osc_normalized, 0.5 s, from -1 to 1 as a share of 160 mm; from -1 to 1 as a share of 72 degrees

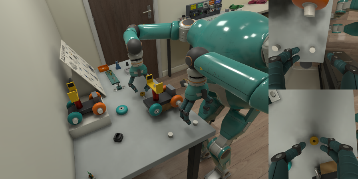R 447 -147 46, 0 -1 -100, -96 27 0, 37, tips 0 -28 145, 12 26 146, -12 26 146. L 348 160 48, 0 7 -100, -100 1 0, 72, tips 0 45 145, 12 -44 147, -12 -44 146. Base. Camera 679 493 489, -24 -80 -54, -91 38 -16

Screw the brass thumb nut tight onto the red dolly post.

[0.003, 0.006, -0.130, 0.000, 0.000, 0.007, 0.36, 0.000, 0.000, 0.000, 0.000, 0.000, 0.000, 0.000, 0.000, 0.000, 0.000, 0.000, 0.000, 0.000, 0.000, 0.000, -0.14, 0.000, 0.000, 0.000, 0.000, 0.000, 0.000, 0.000, 0.000, 0.000, 0.000, 0.000, 0.000]
